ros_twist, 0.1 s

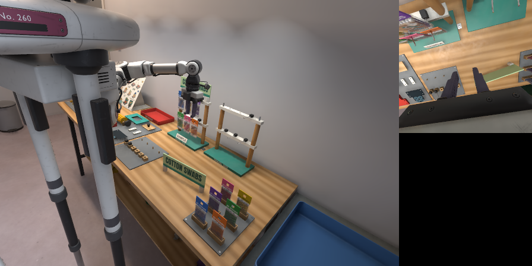R 650 -132 1045, 0 -1 -100, -31 -95 0, 34. Base. Camera -168 -572 1404, 81 37 -45, 46 -88 10

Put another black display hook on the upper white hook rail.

twist: {linear: {x: -0.072, y: 0.199, z: -0.098}, angular: {x: 0.00, y: 0.00, z: 0.00}}
gripper: {position: 0.034}
cmd_vel: {linear: {x: 0.000, y: 0.000}, angular: {z: 0.00}}
